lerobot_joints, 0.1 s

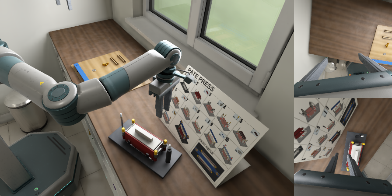R joints 84 90 -72 76 -93 101 -106, 413 -788 186, 0 0 -100, -100 -2 0, 38. L joints 109 37 -94 81 104 -99 45, 676 256 292, 0 0 -100, 0 -100 0, 128. Torso joints 660. Base. Camera -72 -1119 795, 56 48 -68, 65 -76 0
{"right_j1.pos": 83.7, "right_j2.pos": 90.4, "right_j3.pos": -71.9, "right_j4.pos": 75.6, "right_j5.pos": -93.2, "right_j6.pos": 101.4, "right_j7.pos": -106.4, "right_grip.pos": 30, "left_j1.pos": 108.9, "left_j2.pos": 36.6, "left_j3.pos": -94.4, "left_j4.pos": 80.8, "left_j5.pos": 103.9, "left_j6.pos": -99.2, "left_j7.pos": 44.8, "left_grip.pos": 100, "t1.pos": 660.1, "forward.pos": 0.0, "left.pos": 0.0, "turn_left.pos": 0.0}

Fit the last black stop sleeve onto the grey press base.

{"right_j1.pos": 82.9, "right_j2.pos": 85.6, "right_j3.pos": -71.2, "right_j4.pos": 81.3, "right_j5.pos": -92.1, "right_j6.pos": 101.4, "right_j7.pos": -96.0, "right_grip.pos": 30, "left_j1.pos": 108.9, "left_j2.pos": 36.6, "left_j3.pos": -94.4, "left_j4.pos": 80.8, "left_j5.pos": 103.9, "left_j6.pos": -99.2, "left_j7.pos": 44.8, "left_grip.pos": 100, "t1.pos": 660.1, "forward.pos": 0.0, "left.pos": 0.0, "turn_left.pos": 0.0}
